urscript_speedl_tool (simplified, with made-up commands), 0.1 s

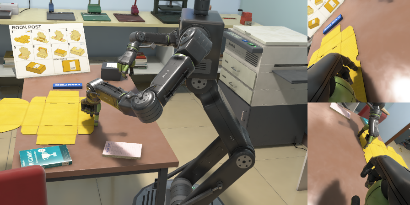R -84 660 1772, -4 99 -11, -38 -12 -92, 26, tips 16 18 106, 16 75 108, 6 44 74, -10 40 66, -22 39 60. L -209 747 1460, -2 100 1, 33 2 -94, 51, tips 16 -3 125, 14 -94 125, 6 -44 74, -10 -40 66, -21 -39 59. Base. Camera 762, 3 40 91, 100 -8 0

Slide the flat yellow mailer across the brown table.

right: speedl(in_tool([0.000, 0.000, 0.000, 0.00, 0.00, 0.00]), a=5)
right: rq_move(186)
right: set_thumb([0.000, 0.000, 0.000])
right: set_index([0.000, 0.000, 0.000])
right: set_middle([0.000, 0.000, 0.000])
right: set_ring([0.000, 0.000, 0.000])
right: set_little([0.000, 0.000, 0.000])
left: speedl(in_tool([0.000, 0.000, 0.000, 0.00, 0.00, 0.00]), a=5)
left: rq_move(123)
left: set_thumb([0.000, 0.000, 0.000])
left: set_index([0.000, 0.000, 0.000])
left: set_middle([0.000, 0.000, 0.000])
left: set_ring([0.000, 0.000, 0.000])
left: set_little([0.000, 0.000, 0.000])
set_base([0.000, 0.000, 0.00])
